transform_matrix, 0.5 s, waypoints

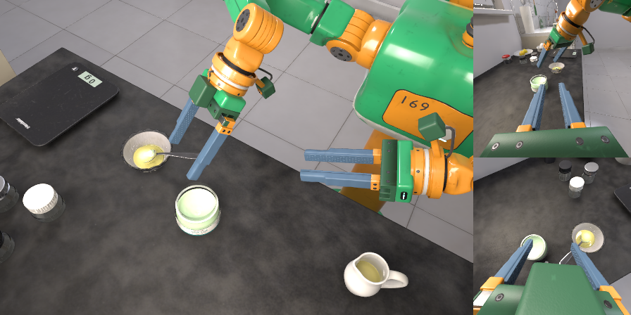R 407 -314 115, 55 -21 -80, -51 -85 -13, 80. L 335 -125 149, 28 -91 -31, -96 -29 0, 28. Camera 651 -68 577, -50 -30 -81, -55 84 3
right matrix: 0.655 -0.513 0.555 0.407 -0.484 -0.849 -0.214 -0.314 0.581 -0.128 -0.804 0.115; gripper: 0.080
left matrix: 0.094 -0.956 0.278 0.335 -0.294 -0.293 -0.910 -0.125 0.951 0.004 -0.309 0.149; gripper: 0.028

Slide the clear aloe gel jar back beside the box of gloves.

right matrix: 0.662 -0.379 0.647 0.426 -0.276 -0.925 -0.261 -0.258 0.697 -0.006 -0.717 0.105
left matrix: 0.093 -0.955 0.281 0.334 -0.291 -0.296 -0.910 -0.125 0.952 0.002 -0.305 0.150
